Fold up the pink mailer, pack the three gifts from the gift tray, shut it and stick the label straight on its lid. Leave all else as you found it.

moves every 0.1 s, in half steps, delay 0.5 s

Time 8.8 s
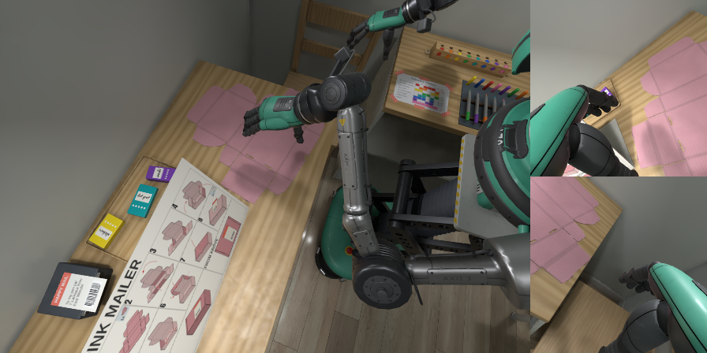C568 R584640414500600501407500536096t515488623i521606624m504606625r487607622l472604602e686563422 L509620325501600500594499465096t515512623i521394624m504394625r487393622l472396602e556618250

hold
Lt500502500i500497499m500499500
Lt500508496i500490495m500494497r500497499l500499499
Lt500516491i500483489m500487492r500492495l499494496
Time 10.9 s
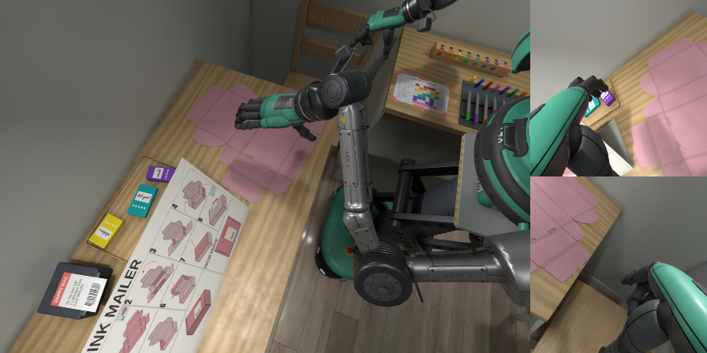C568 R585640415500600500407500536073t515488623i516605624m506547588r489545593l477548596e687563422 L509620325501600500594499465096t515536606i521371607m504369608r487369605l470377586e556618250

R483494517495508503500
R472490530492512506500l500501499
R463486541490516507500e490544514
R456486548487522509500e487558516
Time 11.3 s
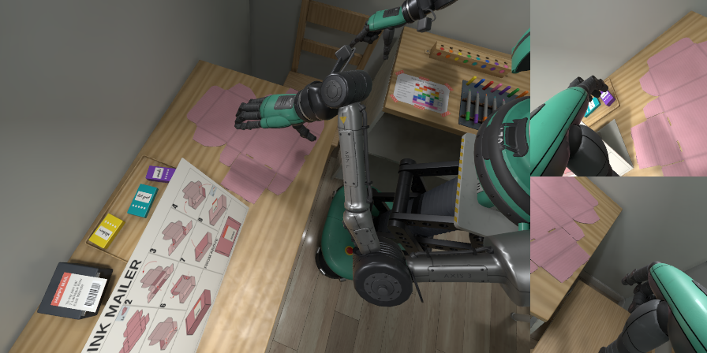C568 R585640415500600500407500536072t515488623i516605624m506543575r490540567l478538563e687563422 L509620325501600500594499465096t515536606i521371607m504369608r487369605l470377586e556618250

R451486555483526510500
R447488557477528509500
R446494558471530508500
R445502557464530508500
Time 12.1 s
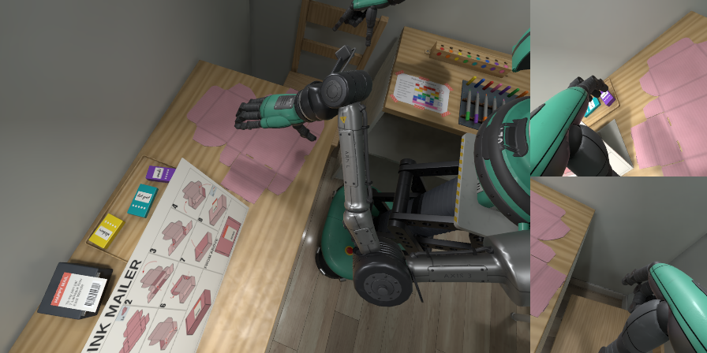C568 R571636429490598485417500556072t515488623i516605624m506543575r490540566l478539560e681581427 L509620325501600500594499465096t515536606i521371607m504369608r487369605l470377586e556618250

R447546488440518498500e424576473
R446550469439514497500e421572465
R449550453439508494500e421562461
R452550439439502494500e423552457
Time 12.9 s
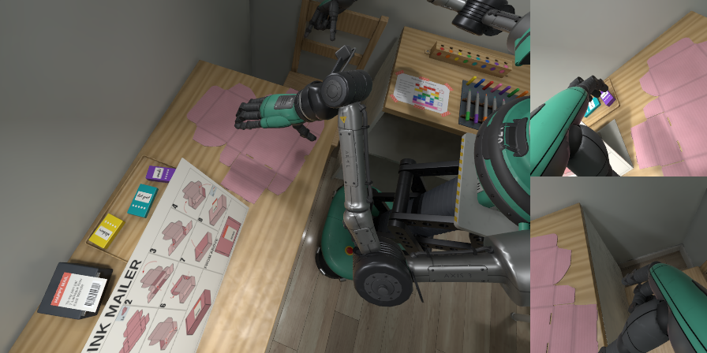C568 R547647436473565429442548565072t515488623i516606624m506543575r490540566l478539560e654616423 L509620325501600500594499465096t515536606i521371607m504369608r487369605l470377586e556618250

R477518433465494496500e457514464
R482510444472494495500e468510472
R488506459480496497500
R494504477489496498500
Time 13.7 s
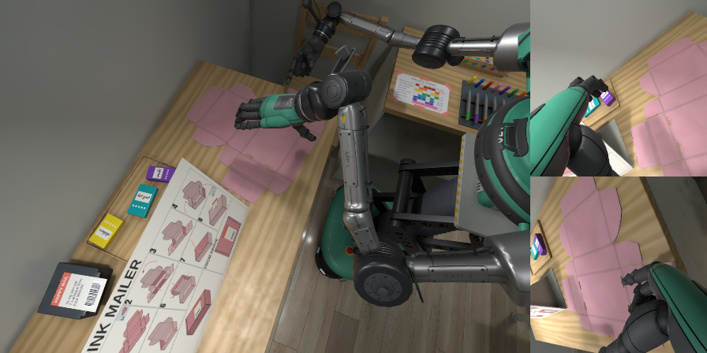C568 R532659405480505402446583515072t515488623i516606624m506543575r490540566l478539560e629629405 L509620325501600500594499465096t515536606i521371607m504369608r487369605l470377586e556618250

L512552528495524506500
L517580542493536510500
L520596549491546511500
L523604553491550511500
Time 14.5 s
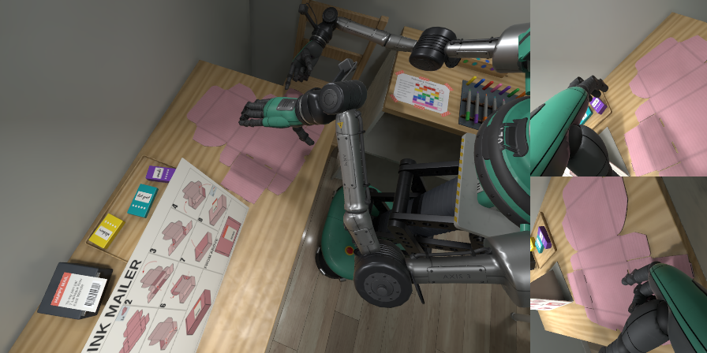C568 R531659402482500402447584510072t515488623i516606624m506543575r490540566l478539560e627629404 L511629330496600497587501451096t515536606i521371607m504369608r487369605l470377586e558622249

L524600551492548513500
L519584540493538510500
L515562531496528508500
L507532517498516504500
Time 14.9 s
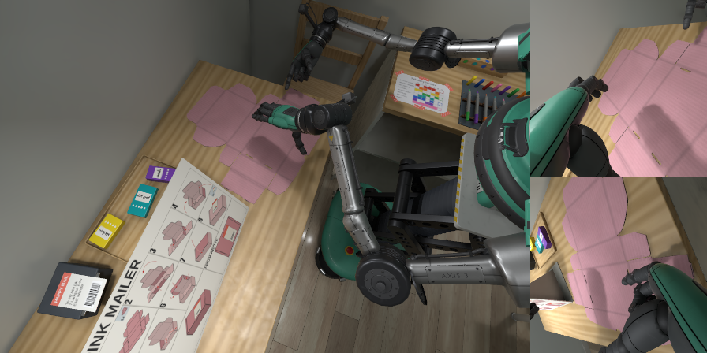C568 R531659402482500402447584510072t515488623i516606624m506543575r490540566l478539560e627629404 L516652342486599492563503423096t515536606i521370607m504369608r487369605l470377586e563628249

hold
hold
hold
hold
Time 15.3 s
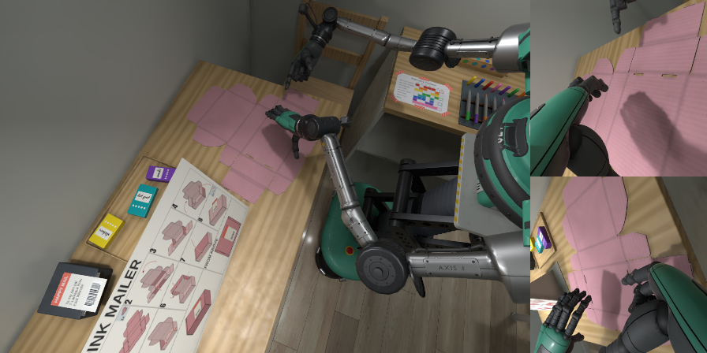C568 R531659402482500402447584510072t515488623i516606624m506543575r490540566l478539560e627629404 L520673352476597491534500406096t515536606i521371607m504369608r487369605l470377586e565631254

L500520497
L501538494
L501548494
L501544494e505506497
L500536497
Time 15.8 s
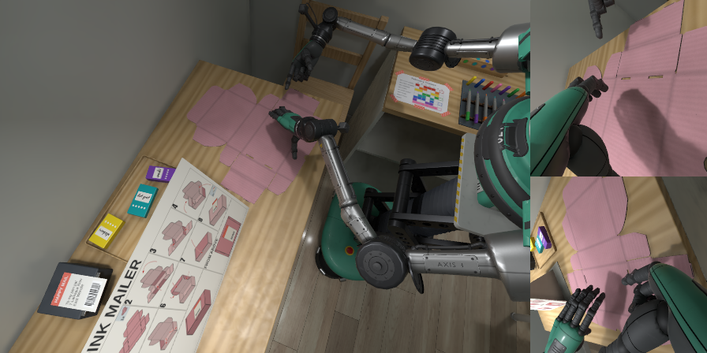C568 R531659402482500402447584510072t515488623i516606624m506543575r490540566l478539560e627629404 L521677354474596492528500404096t515536606i521371607m504369608r487369605l470377586e566632255

L499526498
L500514500
hold
hold
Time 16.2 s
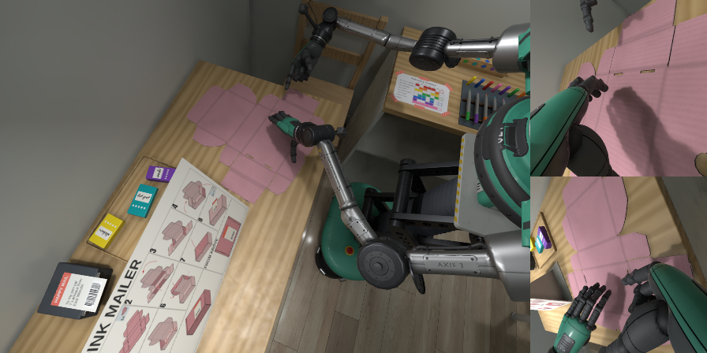C568 R531659402482500402447584510072t515488623i516606624m506543575r490540566l478539560e627629404 L521683353474596492528500404096t515536606i521370607m504369608r487369605l470377586e567634255

L500502500
L500510500
L502516499
L502518499
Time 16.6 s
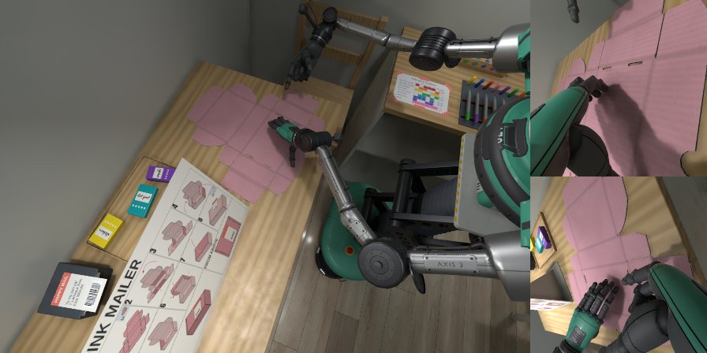C568 R531659402482500402447584510072t515488623i516606624m506543575r490540566l478539560e627629404 L521689353474596492528500404096t515536606i521370607m504369608r487369605l470377586e568635255

L500518500
L499518498
Li502501501
Lt502499502i502501502
hold
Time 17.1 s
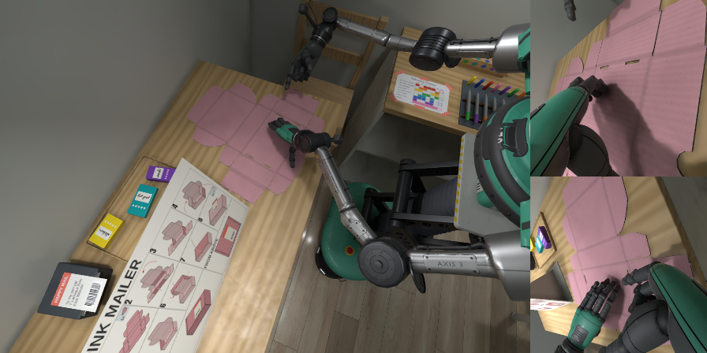C568 R531659402482500402447584510072t515488623i516606624m506543575r490540566l478539560e627629404 L521691353474596492528500404096t515536606i521370606m504369608r487369605l470377586e569635255

hold
L510516493t502499502i503502502
L530516486499496498500i503503502m501501500
L549516480499494498500t504499502i503503503
L562516473500492500500i504504504
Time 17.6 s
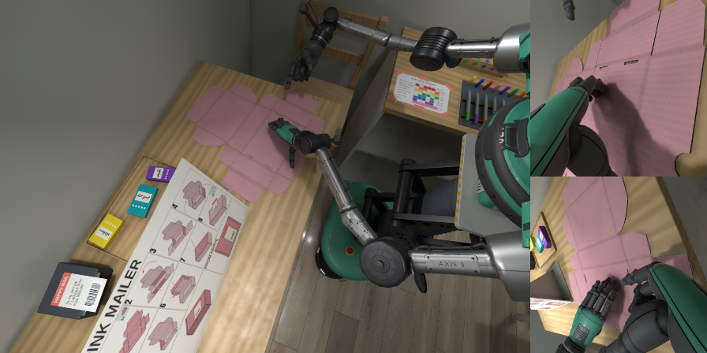C568 R532659402482500402447584510072t515488623i516606624m506543575r490540566l478539560e627629404 L521691353473596493528501404096t514537605i520369606m504369608r487369605l470377586e569635255

L568516471500492500500i504505504m501502501
L568516471499492498500t508499501m500501501
L565518471499490498500t509499501i504506504
L566518468499490498500t510499501
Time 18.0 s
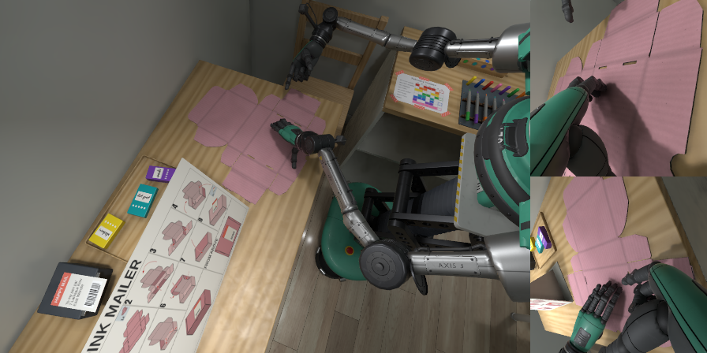C568 R531660402482500402447584510072t515488623i516606624m506543575r490540566l478539560e627629404 L524691352474596492529501404096t510536606i520368605m504369607r487369605l469377585e570636254

L566518465499492498500t511499501i503507504
L563518460499492498500t512499501i503507505
L560518457499492498500
L557518452499492498500t509498502i503508505
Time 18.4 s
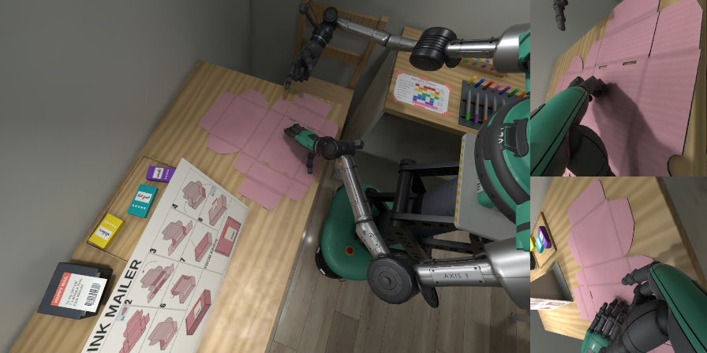C568 R532659402482500402447584510072t515488623i516606624m506543575r490540566l478539560e627629404 L537691347474596491535501406096t510536606i521368606m504369608r487369605l469376585e575640247

L551516454496494498500m500501501
L544514459496496498500i503509506
L531514468t502498501i503509506
L519514482494498499500i503510506
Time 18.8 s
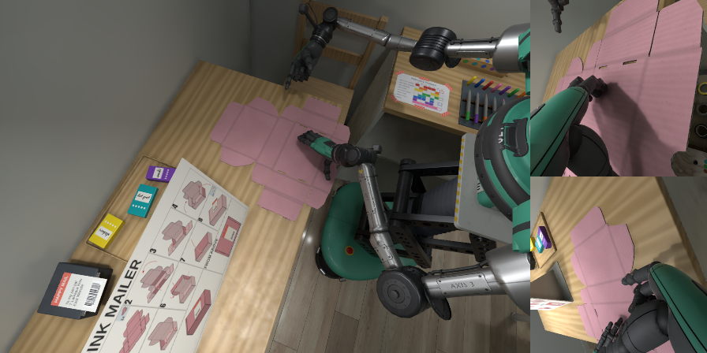C568 R532659402482500402447584510072t515488623i516606624m506543575r490540566l478539560e627629404 L550691341474596490540501408096t517537606i521368606m504369608r487369605l469376585e581644240

Lt500498501
Li503511507m500502501
Lt499499502m501502502
L503516493498500504500t498499502i503511508
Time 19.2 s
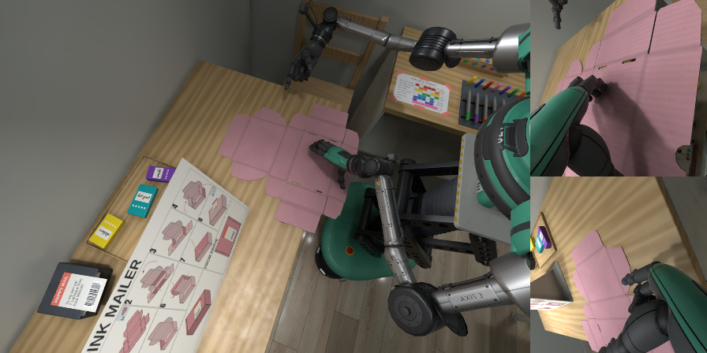C568 R531659402482500402447584510072t515488623i516606624m506543575r490540566l478539560e627629404 L559692333474596490544503410096t520537606i521368605m504369608r487369605l469376585e587645232

L505516494502500513500t497499501m501503502
L505516494507500520500t497498501i502511508
L505516494507500524500t497498501i502512507
L504516495509498526500
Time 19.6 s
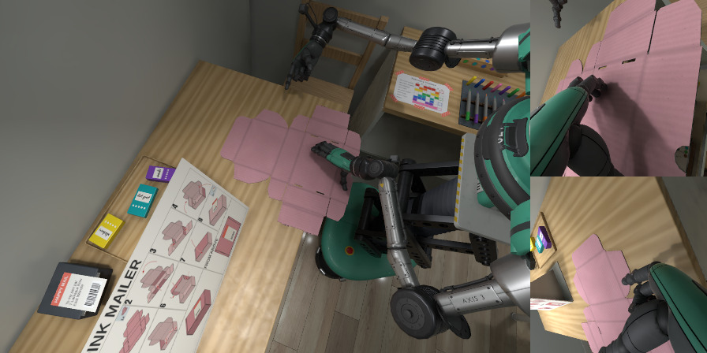C568 R531659402482500402447584510072t515488623i516606624m506543575r490540566l478539560e627629404 L560692332474596490545503410096t519536606i521368605m504369608r487369605l469376585e588645230

L504514495509498526500m500499499
L502512496507500520500
Li501508505m499498499
hold
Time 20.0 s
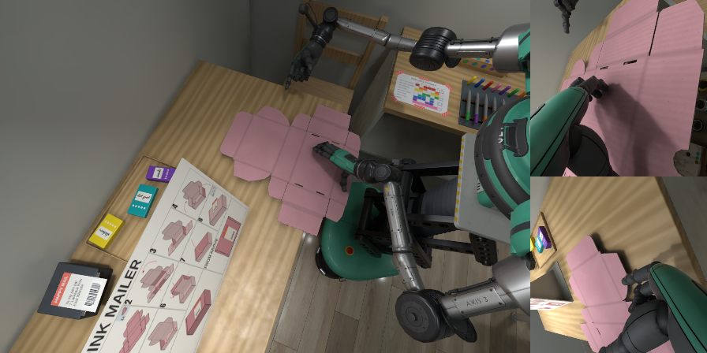C568 R532659402482500402447584510072t515488623i516606624m506543575r490540566l478539560e627629404 L560692332463593495544513411096t516537605i522370607m504371609r487369605l469376585e591646228

Lt502499501i501506504
Li501505503
R494512495
R486530483 Li501504503
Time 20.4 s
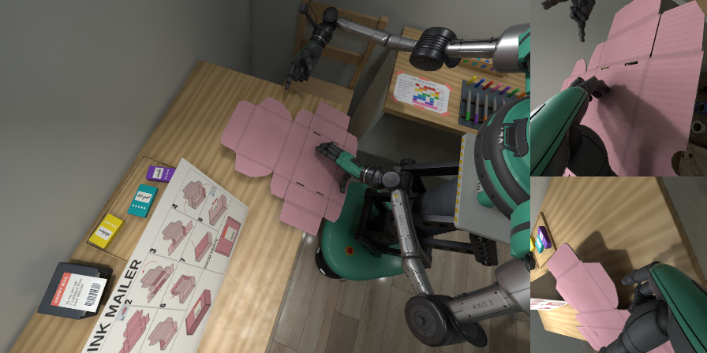C568 R532659402482500402447584510072t515488623i516606624m506543575r490540566l478539560e627629404 L560693332449586501542526413096t514536606i522373609m505371609r487369605l469376585e597647226

R478540472 Lt502500501
R473540463501500502500 Lt503500501i501503502
R473528455 Li501503502
R478512455 Li501502501
R482502454 Lt503500500
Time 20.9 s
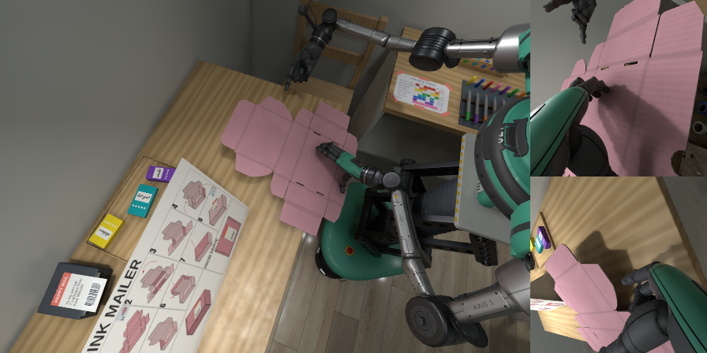C568 R531661402482500402447584510072t515488623i516606624m506543575r490540566l478539560e626629404 L560693332449586501541526413096t514536606i521373609m504370609r487369605l469376585e597647226

R486500456 Li501502501
R488500466 L497506500494498495500i501501501
R494498485 L497502500490498485500
R500496497499498498500 L496500498485498479500
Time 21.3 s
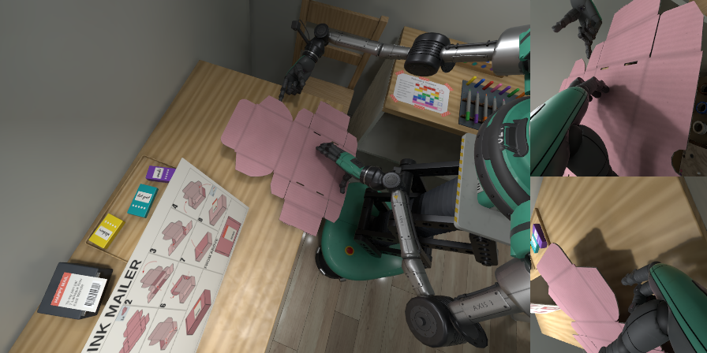C568 R526668393482500402446583510072t515488623i516606624m506543575r490540566l478539560e622630399 L560693332449586501541526413096t514536607i521372609m504370609r487369605l469376585e597647226

R503496500 L496500501483498476500t502500500
R503496500 L496500501483498476500
R504496499 L496500501481498477500i502502502e471496528
R503496500 L494500499480498475500
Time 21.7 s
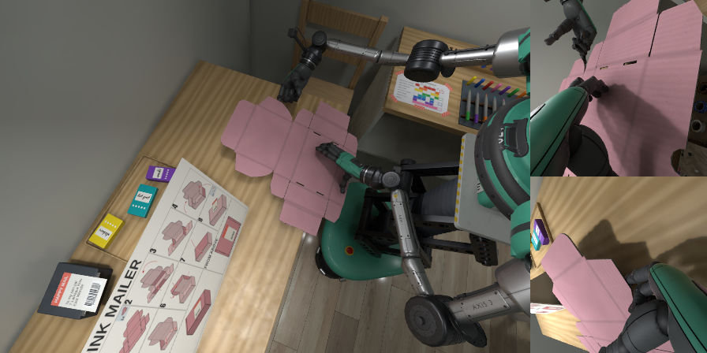C568 R523668385482501402446583510072t515488623i515606624m506543575r490540566l478539560e622633396 L561693332451587499542523412096t515536606i521371608m504370609r487369605l469376585e597647226

R503496500 L494502499479498473500t499500500
Ri500497501 L496504498482498478500t498500500i503503502
Ri500497501 L499508498486498488500m501501500
R498498501 Li504504503
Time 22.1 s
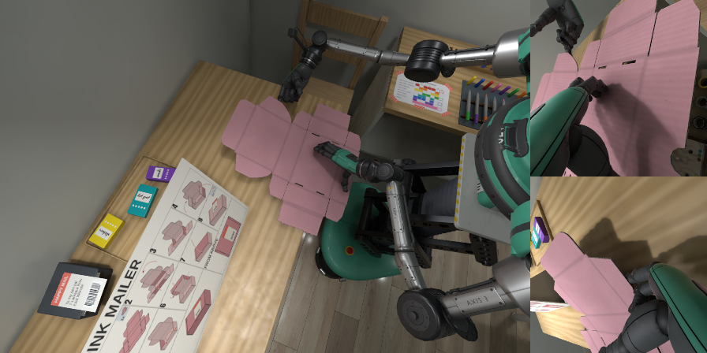C568 R524667385483500402446584510073t515488623i515607623m506543575r490540566l478539560e622633396 L561692332465593491545508411096t517536606i520370607m504370609r487369605l469376585e593647229

Ri500497501
hold
Li504505504
Ri500497501 Li505505504
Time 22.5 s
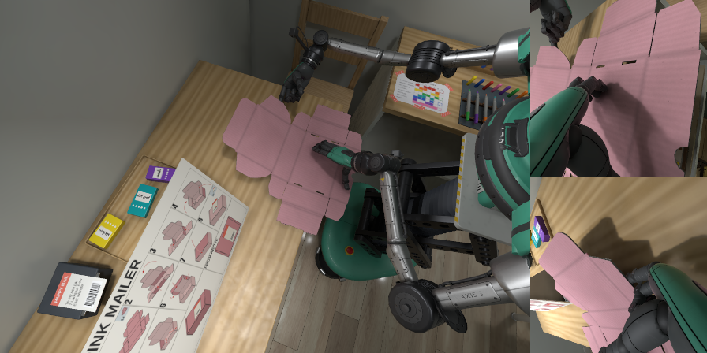C568 R524666385483500402446584510073t515488623i515607623m506543575r490540566l478539560e624633396 L561690332478596484545495411096t516536606i520369606m503369608r487369605l469376585e588646233

Lm501502501
Ri501496501 Li505506504
L499520498
L500526497i505506505
Lm501501501
L499520496
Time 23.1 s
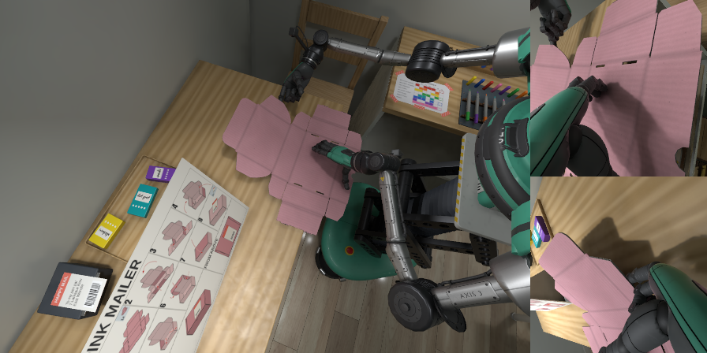C568 R524666385483500402446584509072t515488623i515606623m506543575r490540566l478539560e624633396 L561690332478596483546495411096t515536606i520369606m504369607r487369605l469376585e588646234

hold
Ri501494502
R498500501498500501500i502493502 Li506507506
Ri502492503
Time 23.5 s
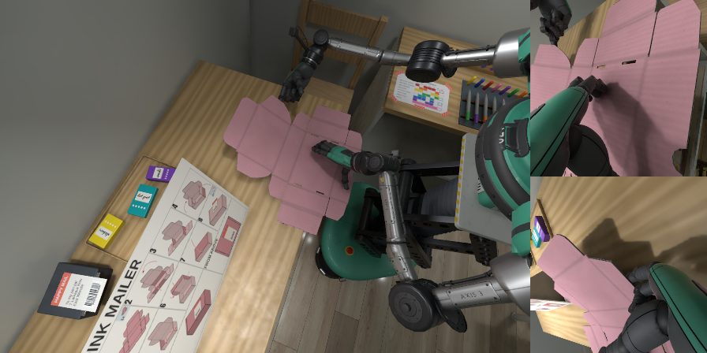C568 R524666385483500402446584510072t515488623i515606623m506543575r490540566l478539560e624633396 L561690332478596484546496411096t515536606i520369606m504370608r487369605l469376585e588646234

Ri502491503 L499520496
Ri501491503 L499522496i507508505m500501501
Ri501491502
hold
L499522496
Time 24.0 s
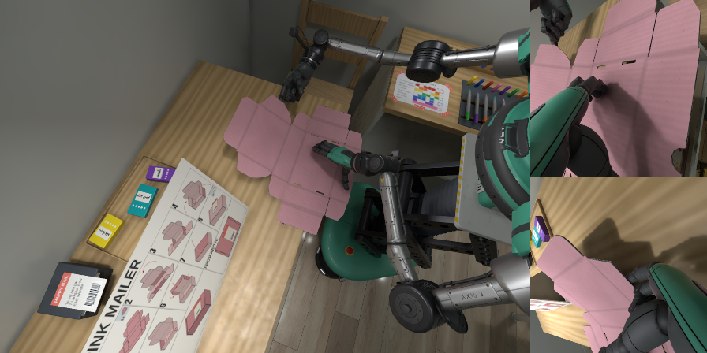C568 R524666385483500402446584509071t515488623i515604624m506543575r490540566l478539560e624633396 L561690332477596485546497411096t515536606i520369606m504370608r487369605l469376585e588646233

L499524496i507508506
Li508508506
hold
Li508509506
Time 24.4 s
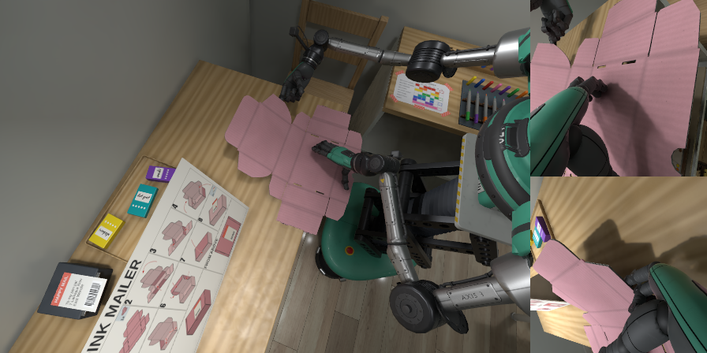C568 R524666385482500402446584509069t515488623i516599626m506543575r490540566l478539560e624633396 L561690332477596485546497411096t515536606i520369606m504370608r487369605l469376585e588646233

hold
Lm500500501
Ri500496501 Li508509506
hold
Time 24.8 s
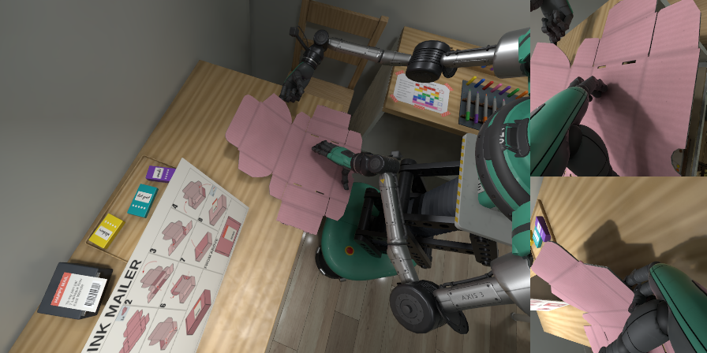C568 R524666385483500402446584509068t515488623i516597626m506543575r490540566l478539560e624633396 L561691332477596486546498411096t515536606i520369606m504370608r487369605l469376585e588646233

hold
Li508509506
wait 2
Ri501496501 Li509510507
R504490502497498500500
R517470503492494499500i501497501 Lm499501500
R533452501489492498500
R544444500486494498500
R553446499484494499500
R560454494486492500500i500496501 Lm501499500
R566464493490488500500 Li508511507
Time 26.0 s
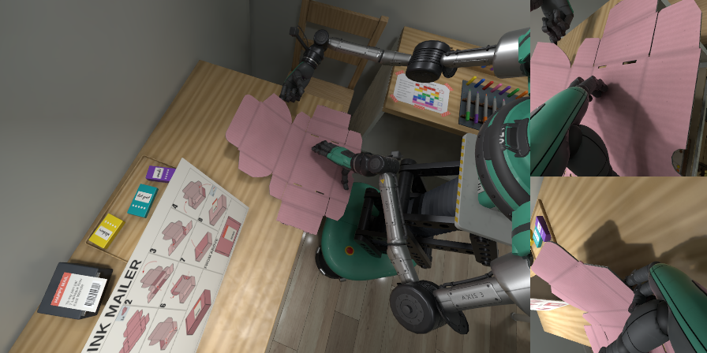C568 R525665385483499401446584509068t515488623i515598626m506543575r490540566l478539560e624634397 L561691332477596486546498411096t515536606i521370607m504369609r487369605l469376585e588646233

R569472490492482499500i499497500
R570482487494478499500
R572494483497476500500
R569504483497478500500
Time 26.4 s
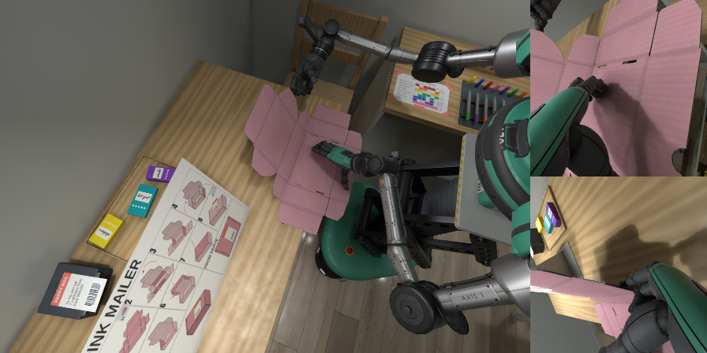C568 R534654384487491401447585499069t515488623i516599626m506543575r490540566l478539560e632636399 L561691332477596486546498411096t515536606i521369606m503370609r487369605l469376585e588646233

R562510483497482500500
R535508490i499497501
R487500506500502500500 Li508512508
R444496518500512500500i499497501
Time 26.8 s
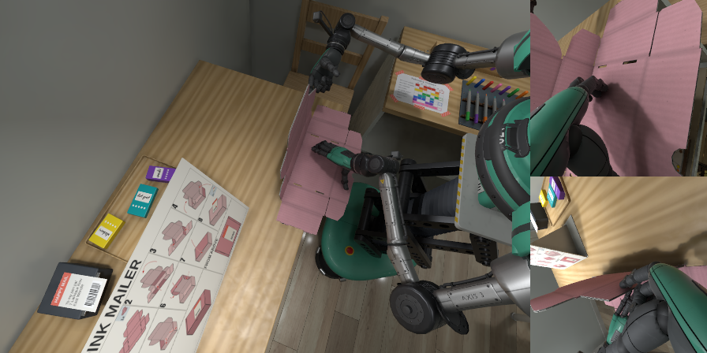C568 R549647381498485401448585488068t515488623i516599625m506543575r490540566l478539560e642639401 L561691332477596486546498411096t515536606i521370606m504369608r487369605l469376585e588646233

R414502524502522499500i499498500
R402516528504526499500
R401534533508524501500i499501499
R414554534510520500500i499502499
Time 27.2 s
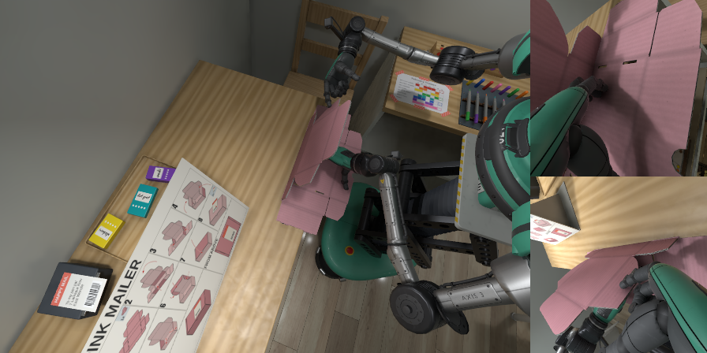C568 R562648377509484402450585482068t515488623i516598626m506543575r490540566l478539560e650641402 L561691332477596486546498411096t515536606i521370606m504369608r487369605l469376585e588646233

R438574534510518500500
R479586525507520500500i500503500
R530588511500522500500i501507499
R559580500494520499500i501508498e588546489
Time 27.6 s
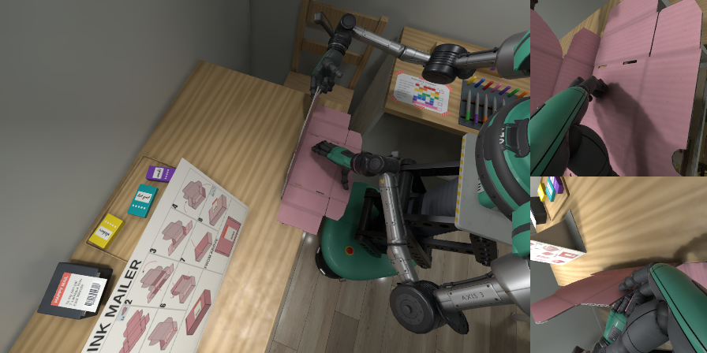C568 R546648382496486401448585490066t515488623i515595626m506543575r490540566l478539560e640639401 L561691332477596486546498411096t515536606i521370607m504369608r487369605l469376585e588646233

R557562497494516499500e581536489 L502524496i508513508
R537540496497512500500i500503499
R514520500 Li508513508
hold
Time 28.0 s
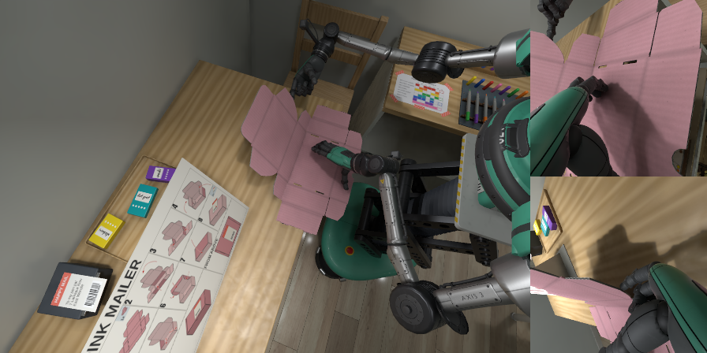C568 R534662388484492402446584502068t515488623i514597625m506543575r490540566l478539560e632637399 L561691332477596486546498411096t515536606i521370607m504369608r487369605l469376585e588646233

hold
hold
hold
hold
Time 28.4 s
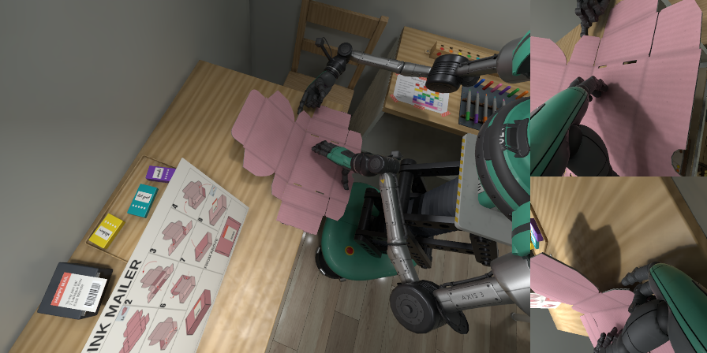C568 R545675387472489405447584506072t515488623i515605624m506543575r490540566l478539560e647645396 L561691332477596486546498411096t515536606i521370607m504369608r487369605l469376585e588646233

R495504503
hold
hold
Li508513508
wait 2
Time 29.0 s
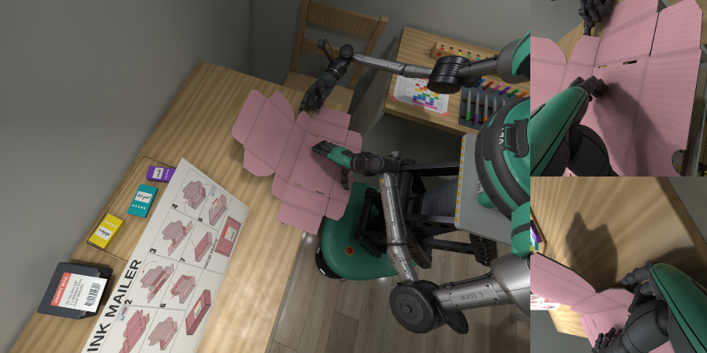C568 R545676387472489405447584506072t515488623i515606624m506543575r490540566l478539560e648645396 L561691332477596486546498411096t515536606i521370607m504369608r487369605l469376585e588646233

hold
hold
hold
hold
hold
hold
hold
Li507514508
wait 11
R506486491 Li508513509
R515470480
R520462473
R522462472 L501526494
R516464467 Li508513508
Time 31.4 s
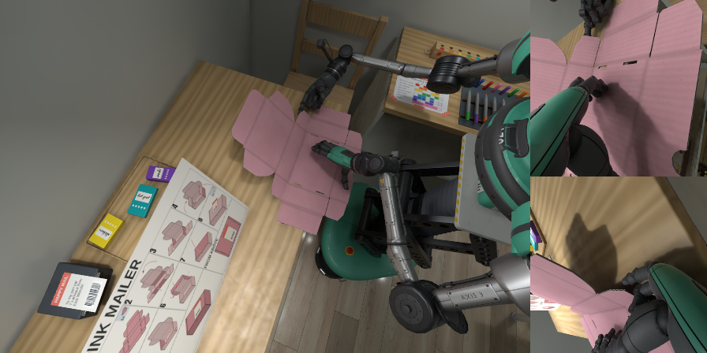C568 R545676387472489405447585506072t515488623i515606624m506543575r490540566l478539560e647645396 L561690332477596486546498411096t515536606i521370607m504369608r487369605l469376585e588646233

R508470460
R496480453i500498501
R485490452
R478502452i501497501 Li508513507
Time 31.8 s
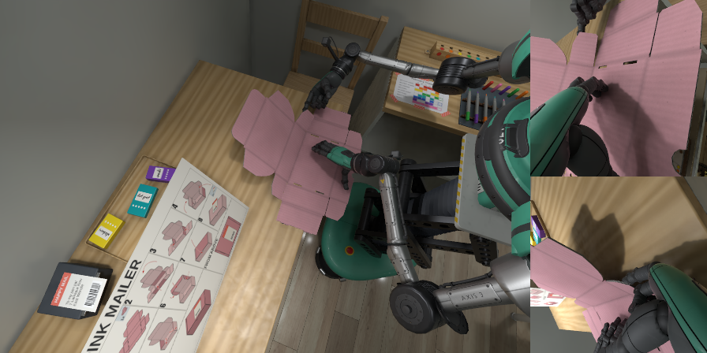C568 R548670383471489405447585507072t515488623i515607623m506543575r490540566l478539560e653646396 L561690332477596486546498411096t515536606i521370607m504369608r487369605l469376585e588646233

R470510455
R468520462
R471522474
R494504502499500498500
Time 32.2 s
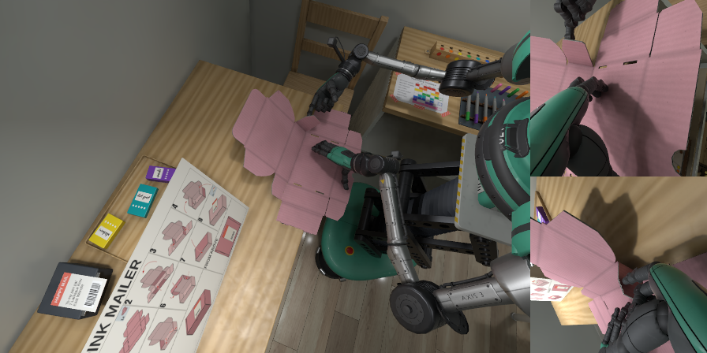C568 R549664374471489405447584507072t515488623i515607623m506543575r490540566l478539560e658647395 L561690332477596486546499411096t515536606i521370607m504369608r487369605l469376585e588646233

R518484532i500501499
R533480557
R543490570498500501500
R559498576500500503500i499501500
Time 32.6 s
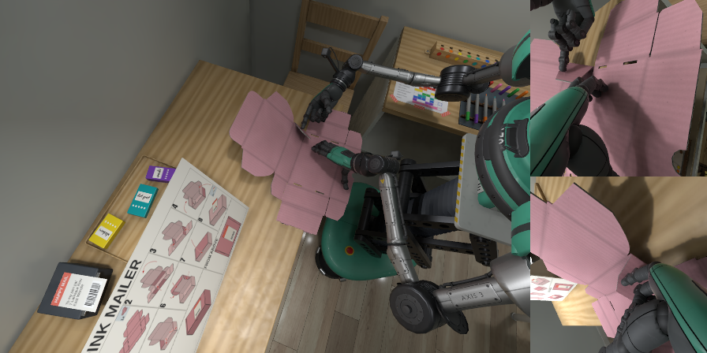C568 R544666365472489405447584506071t515488623i516604624m506543575r490540566l478539560e655649391 L561691332477596486546498411096t515536606i521370607m504369608r487369605l469376585e588646233

R576504576501500504500i499501500
R591510563500500507500
R602514543501504509500 Li507513508
R606520508504508509500
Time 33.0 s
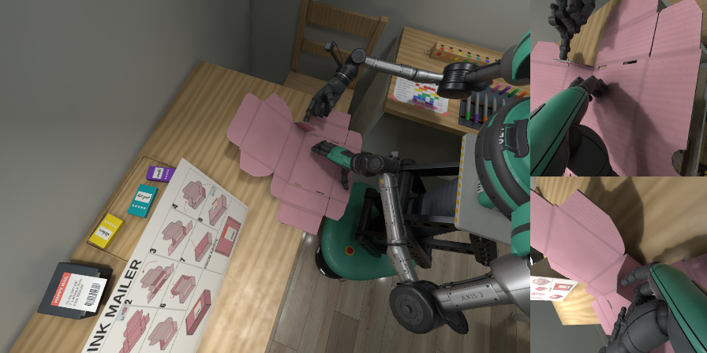C568 R548663372471489405447585506071t515488623i516604623m506543575r490540566l478539560e657648393 L561691332477596486546498411096t515536606i521370607m504369608r487369605l469376585e588646233

R608526480506510513500
R608528465506510513500
R607528464506512513500
R604534463506512513500
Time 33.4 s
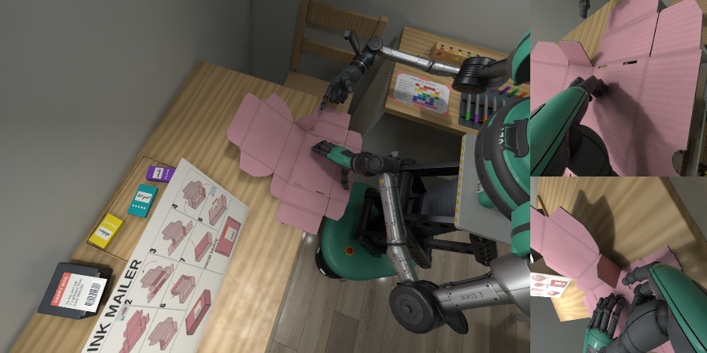C568 R566664386471488405444583507072t515488623i515605623m506543575r490540566l478539560e670645396 L561691332477596486546498411096t515536606i521370607m504369608r487369605l469376585e588646233

R595544464505512511500 L501520494
R562570466505510504500 L501490494485500493500i508513509
R525590463504510499500 L503462493487496492500
R494574436501512504500 L501454492490480485500
